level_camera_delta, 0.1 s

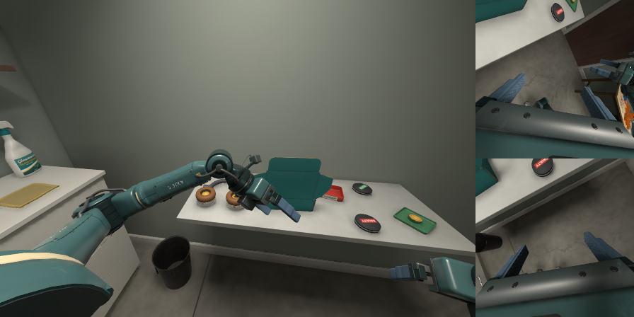R 381 365 171, 18 88 44, 93 0 -37, 110. L 110 330 329, 74 67 -11, 40 -56 -73, 110. Base. Head 24 27. Camera 515, 0 45 89, 100 0 0

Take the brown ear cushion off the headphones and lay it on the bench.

R500500500 L490517523526509516500
